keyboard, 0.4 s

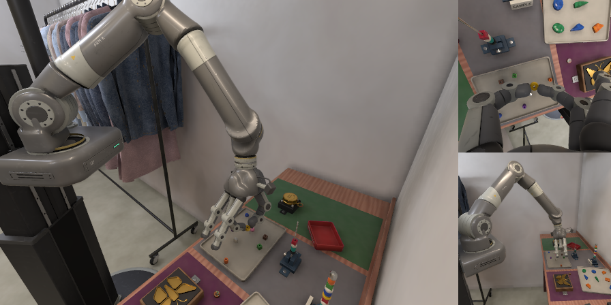R 48 441 445, 3 96 -28, -85 -12 -51, 10, tips 0 -19 157, 30 114 165, 0 15 160, -30 113 166. Base. Camera 1431, 0 42 91, 100 0 0

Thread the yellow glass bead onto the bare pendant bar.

> d49 r33 s10 q16 x3
